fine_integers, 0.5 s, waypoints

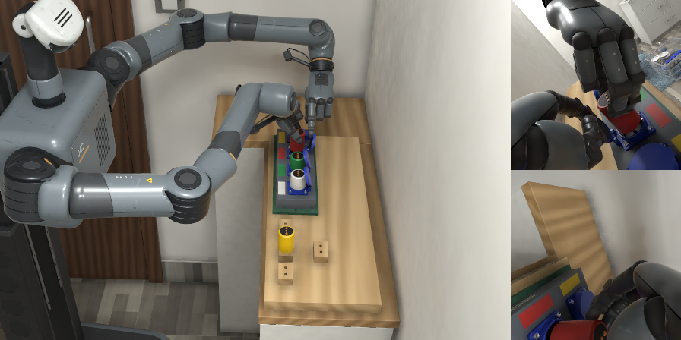R 544 299 134, 45 16 -88, -37 93 -2, 28, tips 17 24 123, 25 68 124, 6 69 124, -14 43 56. L 586 370 120, 2 -20 -98, -15 97 -20, 0, tips 35 -77 95, 29 -110 121, 6 -40 64, -13 -38 59. Base. Camera 647 -1120 1175, -11 77 -63, 99 15 1
54438,29913,13417,-5034,26024,999,2829,1713,2387,12349,2548,6837,12419,560,6893,12423,-1355,4274,5634,58579,36982,12019,-2393,31100,-3232,0,3507,-7740,9474,2947,-10964,12117,560,-4015,6443,-1303,-3767,5941,0,0,0

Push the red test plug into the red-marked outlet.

54529,29872,12280,-5109,25987,1020,1295,2018,5232,11439,2446,5519,12111,560,5488,11920,-1340,4244,5611,58622,36990,12006,-2421,31104,-3224,0,3540,-7838,9418,2947,-11062,12016,560,-4002,6604,-1253,-3767,6000,22,4,9
